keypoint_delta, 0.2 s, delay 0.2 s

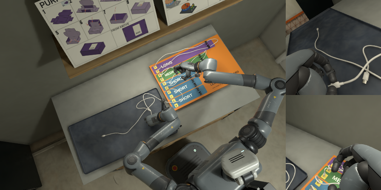R 158 1332 521, -38 86 -34, -66 1 75, 13, tips 17 26 108, 26 67 109, 6 44 75, -13 40 67. L -22 1480 281, -2 99 17, 93 -4 36, 0, tips 16 -35 107, 24 -53 108, 6 -44 64, -13 -42 57. Base. Camera 1508, -5 96 29, 100 5 0

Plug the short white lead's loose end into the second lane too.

R468499475499502505488494506t500501500i500500500m500500500r500500499 L467462493545491512535498519t503489494i499508496m500499499r500499499 B500500500
